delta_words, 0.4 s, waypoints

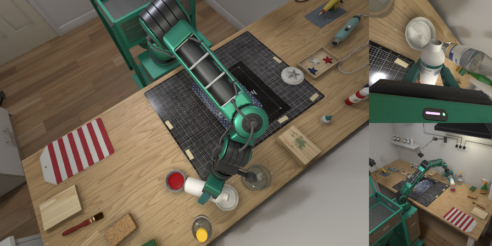R 10 707 5, -28 89 -36, -40 -45 -80, 57. Camera 775, -9 92 37, 100 9 0

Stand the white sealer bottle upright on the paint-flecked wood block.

R right 5 up 13 near 1 tipnear 3 tipright 10 close 4
